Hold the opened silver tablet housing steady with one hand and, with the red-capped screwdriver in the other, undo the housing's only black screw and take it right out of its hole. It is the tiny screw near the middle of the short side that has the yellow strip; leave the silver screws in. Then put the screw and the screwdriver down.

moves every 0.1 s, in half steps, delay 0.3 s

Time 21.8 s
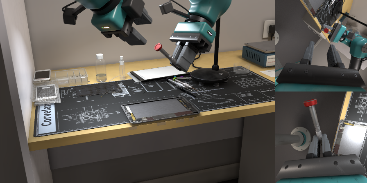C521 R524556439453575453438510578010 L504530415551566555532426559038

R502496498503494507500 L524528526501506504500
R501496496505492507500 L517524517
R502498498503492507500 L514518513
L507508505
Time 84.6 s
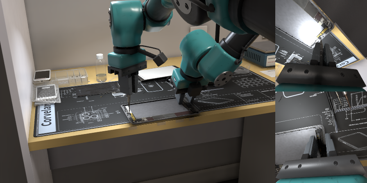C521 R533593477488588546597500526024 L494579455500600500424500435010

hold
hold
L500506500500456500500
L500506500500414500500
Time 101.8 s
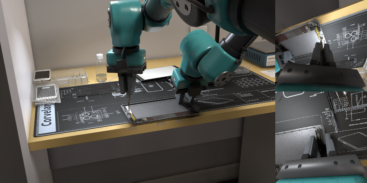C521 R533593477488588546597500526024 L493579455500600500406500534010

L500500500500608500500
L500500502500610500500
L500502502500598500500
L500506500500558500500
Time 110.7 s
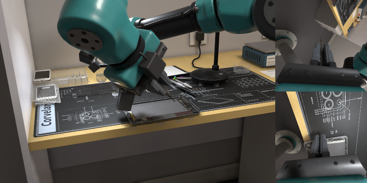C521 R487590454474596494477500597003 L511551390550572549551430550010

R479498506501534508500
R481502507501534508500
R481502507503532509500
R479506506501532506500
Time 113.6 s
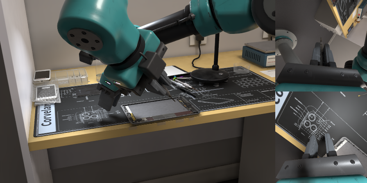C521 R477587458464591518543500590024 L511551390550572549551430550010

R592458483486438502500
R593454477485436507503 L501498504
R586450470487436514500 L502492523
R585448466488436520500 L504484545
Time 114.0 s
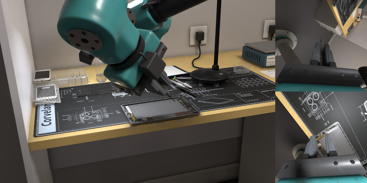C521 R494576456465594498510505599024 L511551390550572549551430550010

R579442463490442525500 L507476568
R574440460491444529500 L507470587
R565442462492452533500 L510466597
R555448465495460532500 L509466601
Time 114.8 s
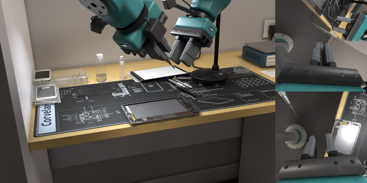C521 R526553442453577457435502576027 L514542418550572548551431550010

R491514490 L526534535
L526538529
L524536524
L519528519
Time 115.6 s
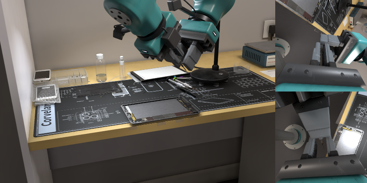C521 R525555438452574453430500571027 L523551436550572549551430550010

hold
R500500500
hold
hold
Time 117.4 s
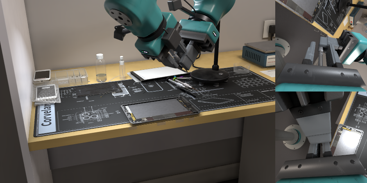C521 R525555438452574453430499571010 L523550436550572549551430550032

L457484434484502520500
R499508504501502496500 L465508433479504527503
R500520510502504486500 L474522437478504531500
R499536520506508475500 L477528445480504531503
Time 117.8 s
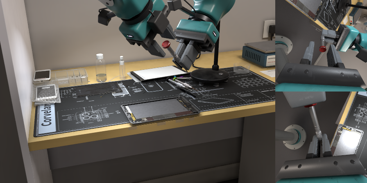C521 R525555438452574453430499571010 L514540426548574547554433551037

R497550530510514465500 L479524448484506534500
R493562541515520458500 L481518454488508534504
R489570551522526453500 L487510457490510535500
R486568558528530452500 L490506462492512535504
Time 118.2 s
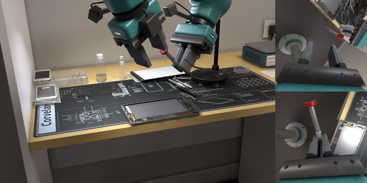C521 R525559440458579456432505573010 L508544412532589534567454558043

R481562562534534455500 L498502467496514534500
R476558559537534462500 L509498471501518533504
R473556552535530472500 L521494475505522531500
R479552539525520482500 L534494479506524525503
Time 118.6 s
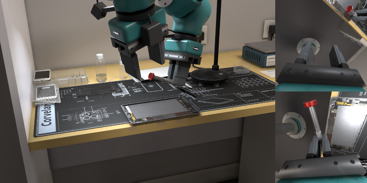C521 R523573450480594474450513585010 L504546403510596526580477555051

R485550526514510492500 L544494479507526519500
R492536513 L543496483508524514500
R497516504 L532498489507516509500
L519500493503510505500
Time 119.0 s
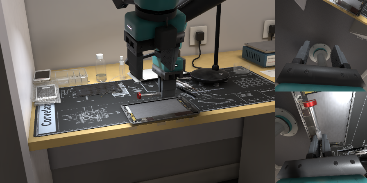C521 R518585461499600498471502596010 L509545397493596528591495542058

L507500497
hold
hold
R500516500
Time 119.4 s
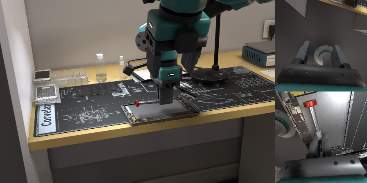C521 R517589463500600500472500596010 L516545394490594533596500529058

R500530500
R500530498
R500520500
R500512500
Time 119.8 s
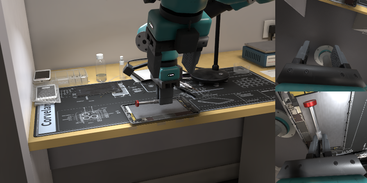C521 R517590463500600500472500596010 L516545394490594533596500529058

hold
hold
hold
R500500500500500500514
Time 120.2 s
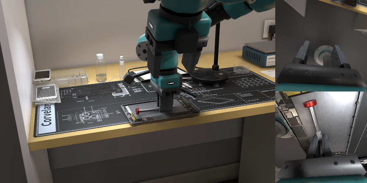C521 R517596463500600500472500596010 L516545394490594533596500529058

hold
hold
hold
R500484500
R500456500
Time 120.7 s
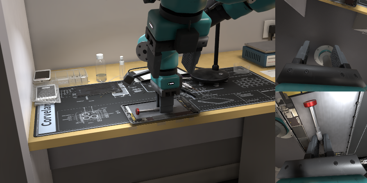C521 R517596463500600500472500596016 L516545394490594533596500529058

R503444505502510502504
R509458510503528505500
R516478513505548509503
R519490518508562514500
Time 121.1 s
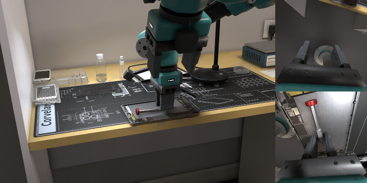C521 R517591463500600500472500596024 L516545394490594533596500529058

R523496522509570516503
R525498522509574516500
R527498523509574518500
R525498522509574518500
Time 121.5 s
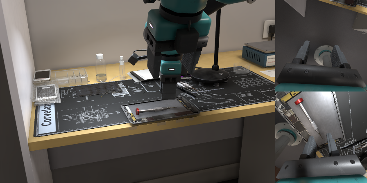C521 R520585466494600505504495600031 L516545394490594533596500529058

R527498523509574516505
R525498522507572515500
R525498521507570515503
R523498518508564514500
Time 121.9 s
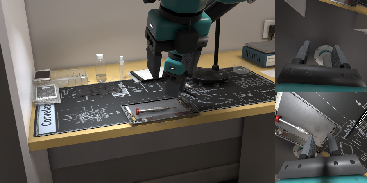C521 R526585471488598517557493582034 L516545394490594533596500529058

R520504516506552511500
R512516510505534509500
R505520505501518504500
hold
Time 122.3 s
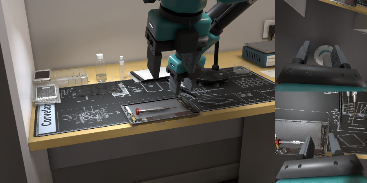C521 R531584475489595529590497543042 L516545394490594533596500529058

hold
hold
R500516500
R500530500500502500500
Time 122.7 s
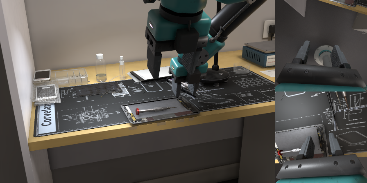C521 R533587477491594532596500528042 L516545394490594533596500529058

R500532500
R500524500
R500514500
R500506500
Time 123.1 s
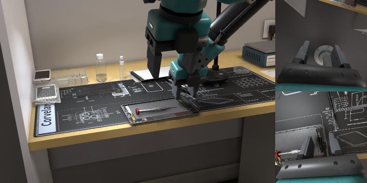C521 R533591477491594532596500527042 L516545394490594533596500529058

hold
R500500500500500500497
hold
R500500500500500500497
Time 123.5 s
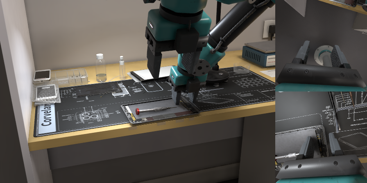C521 R533594477491594533596500527042 L516545394490594533596500529058

hold
R500500500500500500497
hold
R500500500500500500497
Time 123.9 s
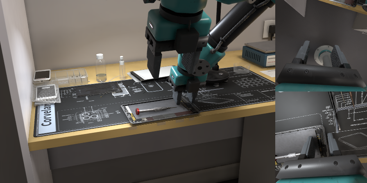C521 R533594477491594533596500527036 L516545394490594533596500529058

hold
R500500500500500500497
hold
R500500500500500500497
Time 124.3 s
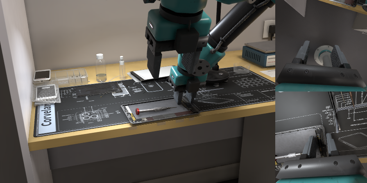C521 R533594477491594533596500527030 L516545394490594533596500529058

hold
R500500500500500500497
hold
hold
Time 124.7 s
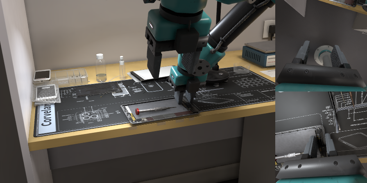C521 R533594477491594533596500527025 L516545394490594533596500529058

hold
R493500515
R485500530
R482500535
R480500535
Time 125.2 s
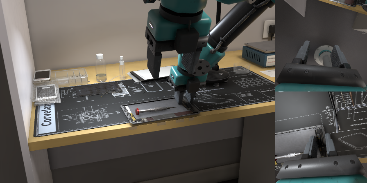C521 R533594477491594533596500527025 L516545394490594533596500529058

R479500537
R479500537
R482500533502500500500
R485500528
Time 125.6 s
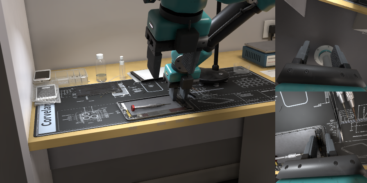C521 R529594484491594532596500527025 L516545394490594533596500529058

R493500515
hold
R500500502
hold
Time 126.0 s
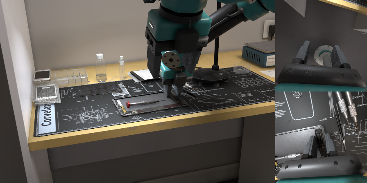C521 R525594491491594533596500527025 L516545394490594533596500529058

hold
R500500500500500500515
hold
hold
hold
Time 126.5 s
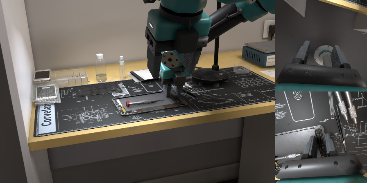C521 R525594491491594533596500527025 L516545394490594533596500529058

R500496500
R500474500
R502448500
R510424500500498500500
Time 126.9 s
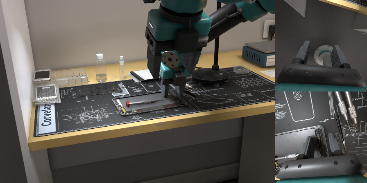C521 R525594491491594533596500527040 L516545394490594533596500529058

R525414494500496500506
R549422486502490498500
R568432479502486498504
R576446470500486498500
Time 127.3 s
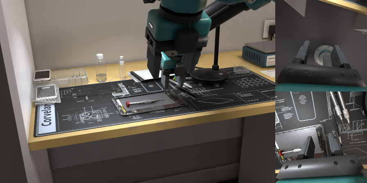C521 R526584491490594533596500528040 L516545394490594533596500529058

R580450461500486500504
R581458453500484500500
R576462448498484500504
R573466443498486500500
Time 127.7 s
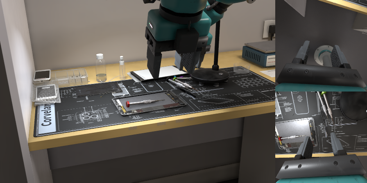C521 R539569487489594533593499536050 L516545394490594533596500529058

R571468443498486500500
R557478451496490499500
R546484459498492502500
R527492474498494502500
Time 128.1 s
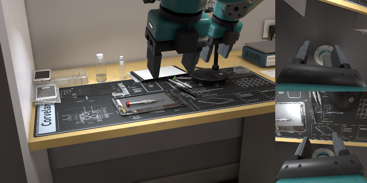C521 R556560475485594532588499547058 L516545394490594533596500529058

R517494483498496500503
R508498491
hold
hold
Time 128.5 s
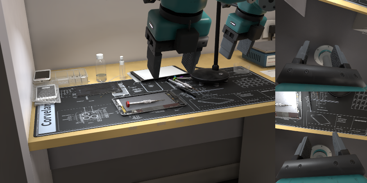C521 R566556467482594530585500552058 L516545394490594533596500529058

hold
hold
hold
hold
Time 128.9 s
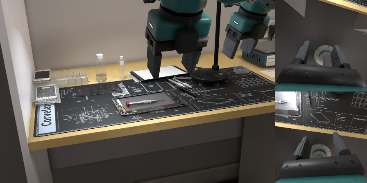C521 R567556466482594529585500553061 L516545394490594533596500529058

hold
hold
hold
hold
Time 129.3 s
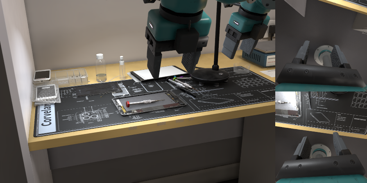C521 R567556466482594529585500553061 L516545394490594533596500529058

hold
hold
hold
hold
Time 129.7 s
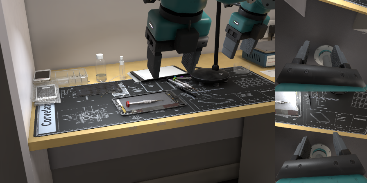C521 R567556466482594529585500553061 L516545394490594533596500529058

done
